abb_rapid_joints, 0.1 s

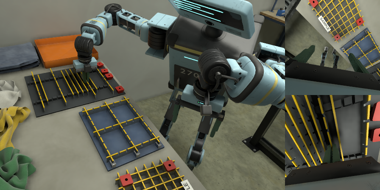R joints 113 114 -95 122 86 -79 -46, 269 -553 36, 0 -1 -100, -82 57 -1, 4. L joints 132 16 -78 78 99 -107 65, 540 59 257, 0 0 -100, 0 -100 0, 110. Torso joints 365. Base. Camera 1065 76 730, -74 -28 -61, -42 90 10
T_ROB_R: MoveAbsJ [112.8,113.6,-94.8,122.5,85.7,-78.6,-46.0], vmax, fine, tool0;
T_ROB_R: g_MoveTo 3.5;
T_ROB_L: MoveAbsJ [132.5,15.6,-78.4,78.5,99.1,-106.8,65.5], vmax, fine, tool0;
T_ROB_L: g_MoveTo 110.0;
Set_torso [364.5];
Set_base [0.0,0.0,0.0];

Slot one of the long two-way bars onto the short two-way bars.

T_ROB_R: MoveAbsJ [113.1,114.2,-92.3,123.0,87.0,-81.0,-46.2], vmax, fine, tool0;
T_ROB_R: g_MoveTo 0.4;
T_ROB_L: MoveAbsJ [132.5,15.7,-78.4,78.6,99.2,-106.7,65.5], vmax, fine, tool0;
Set_base [0.0,-0.1,0.0];
